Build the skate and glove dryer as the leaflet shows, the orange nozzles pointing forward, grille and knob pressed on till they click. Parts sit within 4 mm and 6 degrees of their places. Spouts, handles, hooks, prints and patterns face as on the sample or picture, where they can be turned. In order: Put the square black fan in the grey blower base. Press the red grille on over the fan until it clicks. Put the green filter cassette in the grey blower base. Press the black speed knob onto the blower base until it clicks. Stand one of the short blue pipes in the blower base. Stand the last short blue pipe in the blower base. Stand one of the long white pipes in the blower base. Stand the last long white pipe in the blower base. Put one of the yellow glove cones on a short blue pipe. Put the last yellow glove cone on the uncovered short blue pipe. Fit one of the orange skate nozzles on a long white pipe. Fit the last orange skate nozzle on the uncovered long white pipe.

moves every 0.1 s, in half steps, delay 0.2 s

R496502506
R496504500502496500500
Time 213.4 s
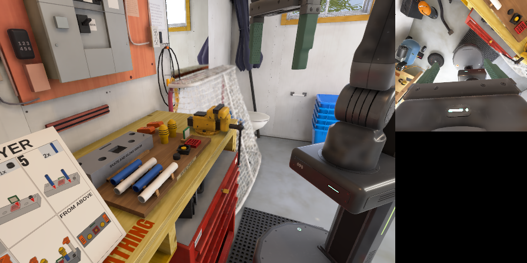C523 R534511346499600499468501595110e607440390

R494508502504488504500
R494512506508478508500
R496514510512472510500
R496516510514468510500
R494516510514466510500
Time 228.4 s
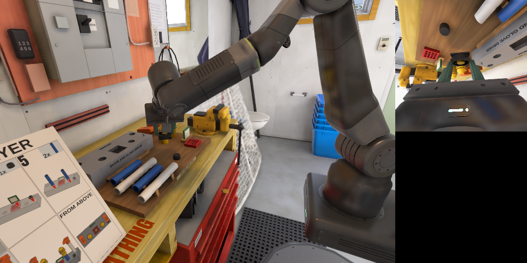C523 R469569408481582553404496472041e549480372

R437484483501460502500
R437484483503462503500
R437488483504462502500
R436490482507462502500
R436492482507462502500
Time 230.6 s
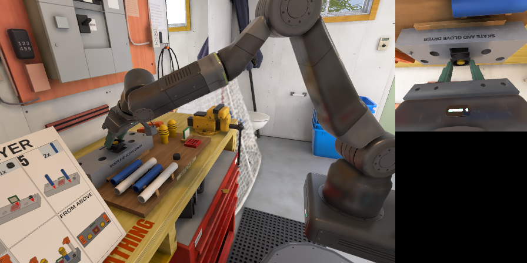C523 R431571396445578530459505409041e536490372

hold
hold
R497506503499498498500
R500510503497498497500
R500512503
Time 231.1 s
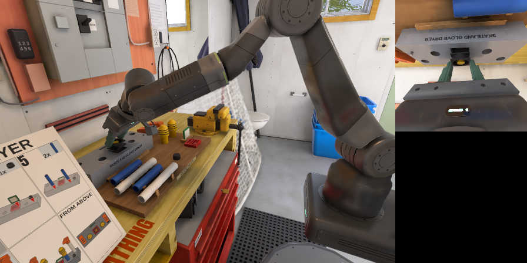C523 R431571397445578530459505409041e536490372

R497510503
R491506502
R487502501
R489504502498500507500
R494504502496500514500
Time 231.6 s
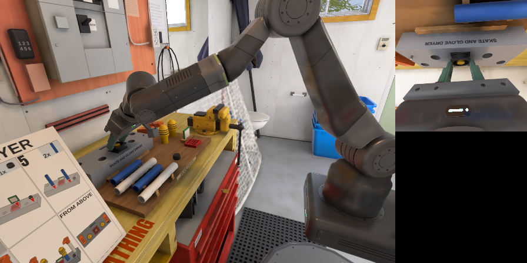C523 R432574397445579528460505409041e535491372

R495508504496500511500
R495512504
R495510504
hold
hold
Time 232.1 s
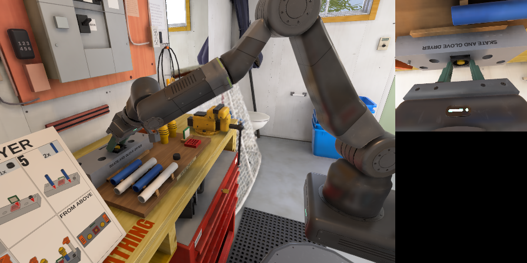C523 R431576397440575527460500409041e535490373

hold
R494502502502500499514
hold
hold
hold
R493502504499500498500
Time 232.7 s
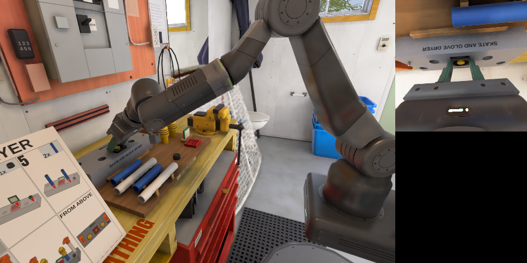C523 R432576396440575527460500409041e535490373

hold
R494494502
R494484502
R502472509
R520470517
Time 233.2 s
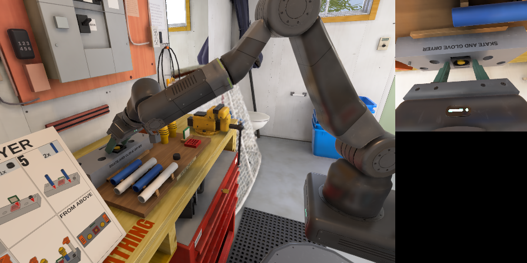C523 R432576396440575526460500409055e536490373

R544474528499500498511
R570482540498498494500
R585490548498496491500
R590498551498496491500
R590502548498498491500
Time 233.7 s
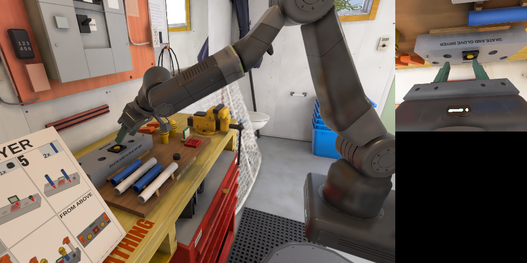C523 R442569401441576526460500408055e545483375

R590504548498498491500
R592506550496498493500
R590508551496500493500
R588510548498502494500
R583514546498502494500
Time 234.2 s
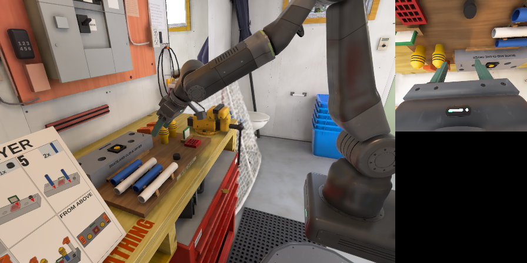C523 R468570414445581522463500407066e561474381

R573518540498502494500
R555522532498504494500
R533522519498504494500
R513518512
R502514506499500496500
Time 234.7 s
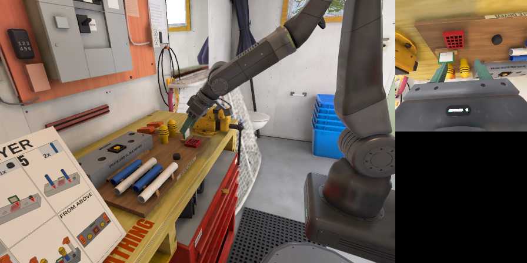C523 R489574425449584521461499408066e571470384

R497510503
hold
R497502503
hold
hold
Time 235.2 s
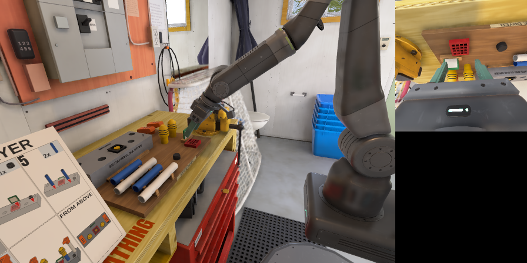C523 R492577426452585521461500408066e570470385

hold
R494516502500502500500
R495532504
R495542504
R495542504501500502500
R495532504
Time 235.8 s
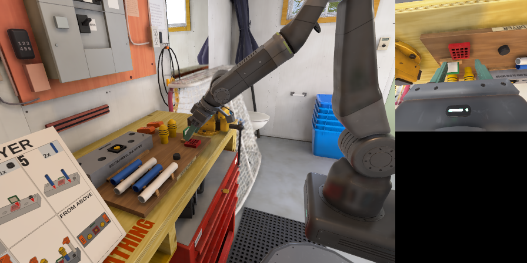C523 R491583426452585521460500409066e566472386

R495520504
R497510505
hold
hold
R497498505502502499460
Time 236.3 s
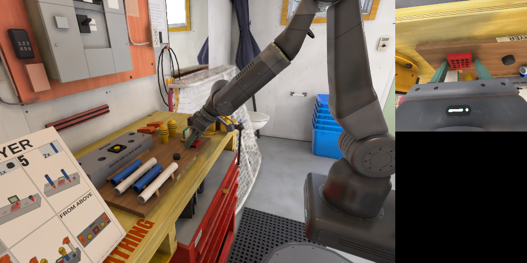C523 R491589426451584522460500408066e562474387

R497498505502502499460
R497498505499500498460
hold
R495498507500500500460
R495498504500500500490
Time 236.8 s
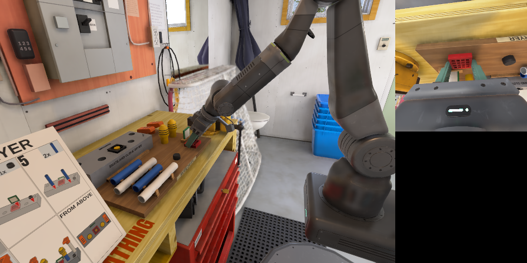C523 R491589426452585522459500409048e562474387

R495496504500500500490
R495482504500500500490
R497466500498498501500
R493452480500496503500
R489448457501494502500
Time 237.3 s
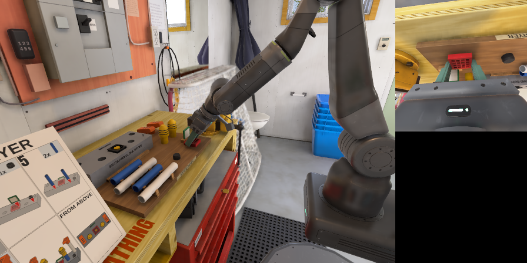C523 R491585426451584522460500409048e565472386

R483456438502490499500
R473464430500488494500
R449470433500490494500
R427474442500494494500
R407478454500498494500
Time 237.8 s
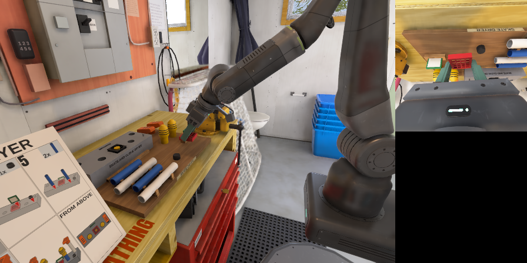C523 R487575411451585519466502406048e572469380

R396478466500502497500
R389480477500504497500
R386482483500506497500
R383486486502508499500
R386490486502508499500
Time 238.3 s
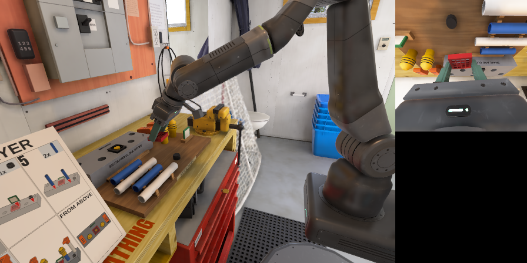C523 R461569401454587520466504406048e558475376

R394496489500508500500
R408502493501508502500
R432510493
R456516496
R476518500
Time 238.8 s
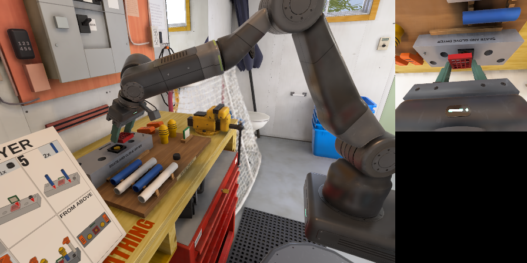C523 R434568397457587524459505409048e535491373

R489516502
R494512502
R494508502
R494504502499502498500
hold
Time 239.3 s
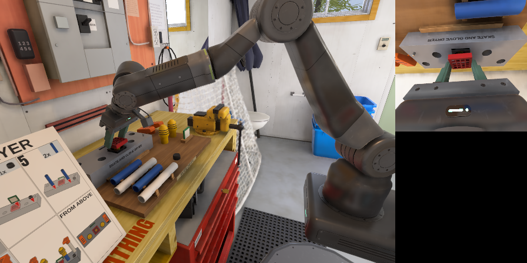C523 R431572397456587524459505409048e532493373

hold
hold
R492504499
R489510499
R489512499
R493512501
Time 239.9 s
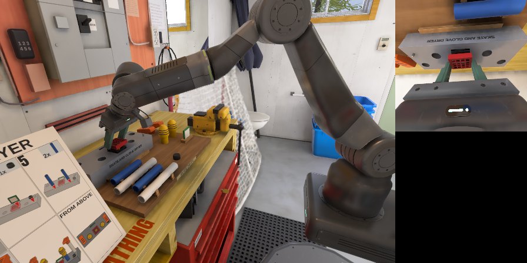C523 R431573397457587524459505409048e532494373

R497508503
R501504504498500501500
R501504504497500505500
R500508503496500511500
R494512502
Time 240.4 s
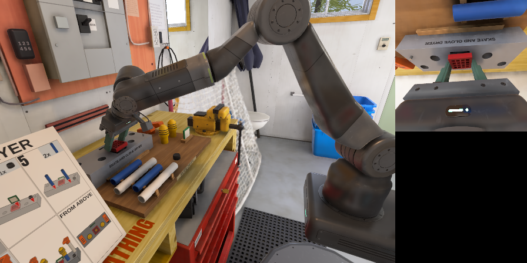C523 R432575397455586523459503409048e532493373

R493516501
R491512502
R491512502
hold
hold
R491508502
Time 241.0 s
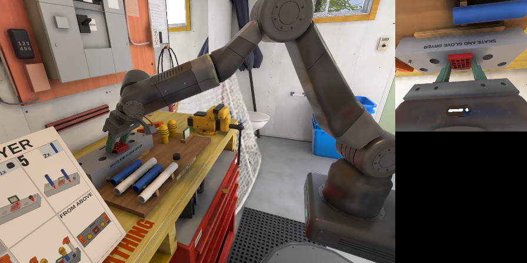C523 R432576397452585523459501409048e533493373

R491506502500500500513
hold
hold
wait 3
R494500502
R494486502500502500500
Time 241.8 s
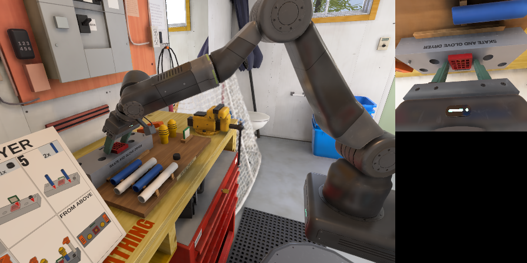C523 R431576397451584522459500409061e533493373

R497468503498504501500
R504458507492512507503
R509460513485520510500
R513470518482526510500
R513480518481530509500
R513484518480532510500
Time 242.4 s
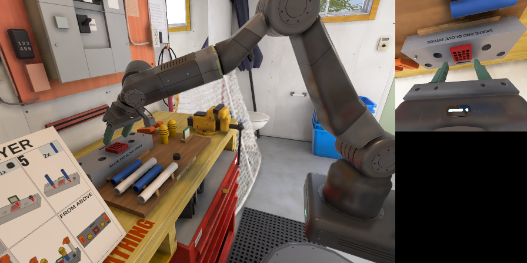C523 R433569398449583522451493413064e537489374

R516488518480532510500
R517488520480530510500
R517490520481530509500
R517492520481530509500
R517492520480530507500
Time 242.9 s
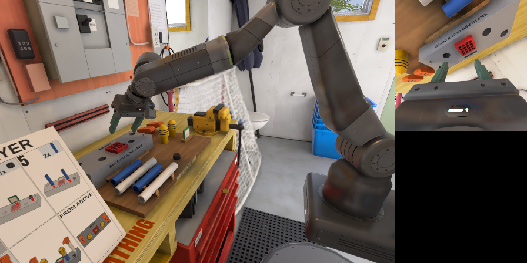C523 R439564403447582521429471436064e544484377

R517492520480532507500
R517494520480532507500
R519496518480530507500
R519496521480530507500
R519496521481530509500
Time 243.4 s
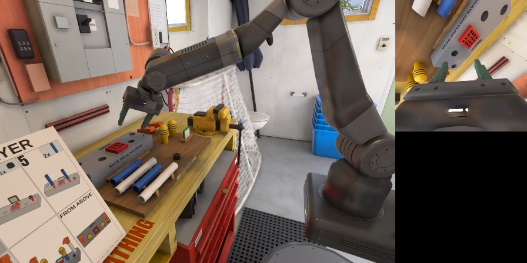C523 R444562407447582521418456463064e548481378

R517494520480530510500
R519496518478530509500
R519496521480532507500
R519498521480532507500
R517498520480530507500
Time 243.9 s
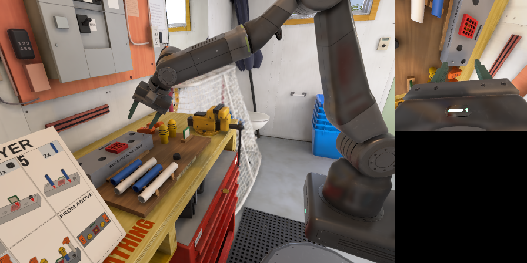C523 R451561412445581520417445496064e553478380

R519498518480530507500
R520498520480530507500
R519498521481530509500
R519498521481532509500
R517498520480532507500
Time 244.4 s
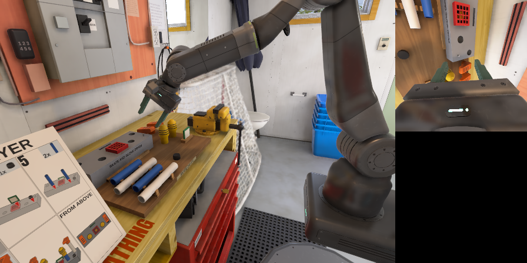C523 R457560417445581520425442531064e557476382

R517498520480530507500
R519500521480530507500
R520500520481530509500
R519500518481530509500
R517500520478530509500
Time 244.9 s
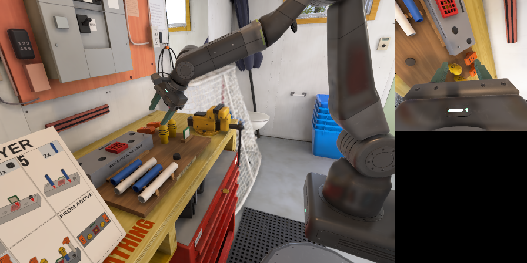C523 R463560422445581521443445561064e561474383

R519500521478530509500
R520500520480532507500
R520500520481532509500
R517502520481530509500
R517504520480530507500
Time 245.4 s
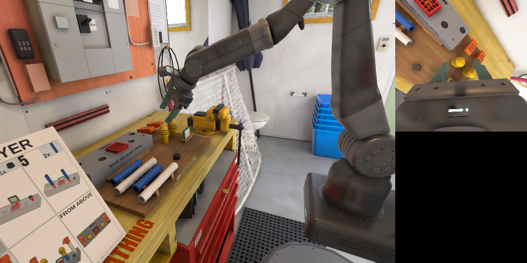C523 R470560426444580522469456584064e566472384

R519504521480530507500
R519504521480530507500
R519506518480530507500
R517508520481532509500
R517508520481532509500
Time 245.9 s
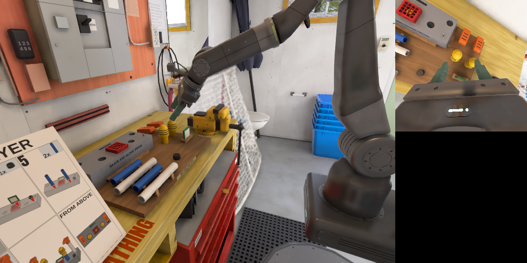C523 R476560431444580523498471596064e569471386

R519512518480530507500
R519514518480530507500
R516522518480528504500
R515528517483526502500
R511530512489516499500
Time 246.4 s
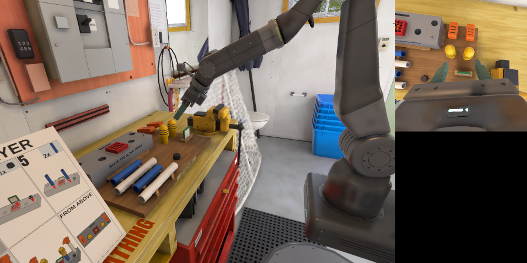C523 R481563436445580524528491596064e571470387

R502524506493506498500
R498516504
R497508503
hold
hold
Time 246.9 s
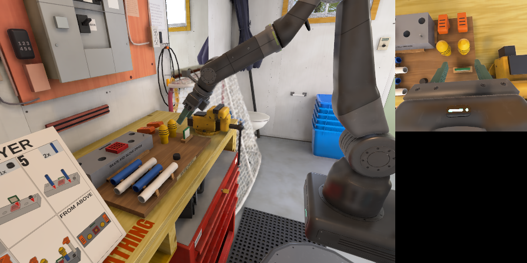C523 R484570438447582523540500592064e568471389

hold
R495516504502502499500
R495532504
R495542504500502500500
R497542503
R497534503
